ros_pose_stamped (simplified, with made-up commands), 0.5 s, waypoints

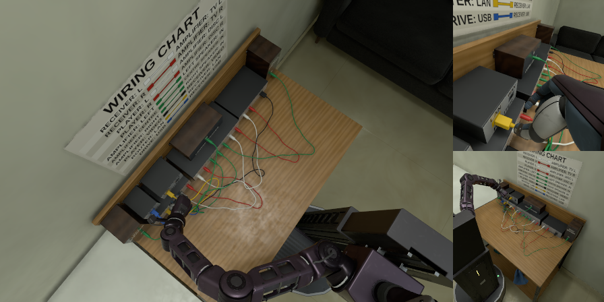R 214 -676 163, 0 -50 -87, -100 0 0, 15, tips 12 20 105, 13 58 105, 5 37 63, -8 34 55, -18 34 49. Base. Camera 162 -468 1240, -19 -15 -97, -61 79 0
pose: {position: {x: 0.2141, y: -0.6763, z: 0.1635}, orientation: {x: 0.683, y: -0.683, z: 0.181, w: 0.184}}
gripper: {position: 0.0154}
thumb: {thumb_x: 0.0121, thumb_y: 0.0196, thumb_z: 0.1045}
index: {index_x: 0.0126, index_y: 0.0584, index_z: 0.1055}
middle: {middle_x: 0.0054, middle_y: 0.0369, middle_z: 0.0626}
ring: {ring_x: -0.0084, ring_y: 0.0336, ring_z: 0.0551}
little: {little_x: -0.0184, little_y: 0.0336, little_z: 0.0492}
base: {forward: 0.0000, left: 0.0000, turn_left: 0.000}

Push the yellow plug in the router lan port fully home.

pose: {position: {x: 0.2148, y: -0.6853, z: 0.1514}, orientation: {x: 0.683, y: -0.682, z: 0.183, w: 0.184}}
gripper: {position: 0.0152}
thumb: {thumb_x: 0.0122, thumb_y: 0.0195, thumb_z: 0.1045}
index: {index_x: 0.0125, index_y: 0.0586, index_z: 0.1054}
middle: {middle_x: 0.0053, middle_y: 0.0369, middle_z: 0.0623}
ring: {ring_x: -0.0084, ring_y: 0.0337, ring_z: 0.0551}
little: {little_x: -0.0183, little_y: 0.0336, little_z: 0.0492}
base: {forward: -0.0002, left: 0.0000, turn_left: 0.000}
